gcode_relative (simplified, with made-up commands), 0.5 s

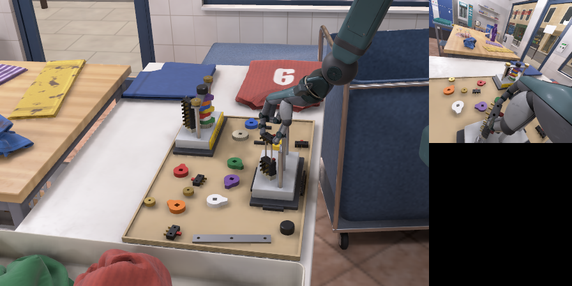R 327 -367 166, 40 2 -92, 8 -100 2, 22, tips 16 20 124, 15 69 125, 7 45 67. Base. Camera 932 547 805, -38 -77 -52, -88 48 -5

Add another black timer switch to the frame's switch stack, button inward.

G91 G1 X0.0 Y-0.1 Z-42.8 A0.0 B0.0 C0.0 S6.3
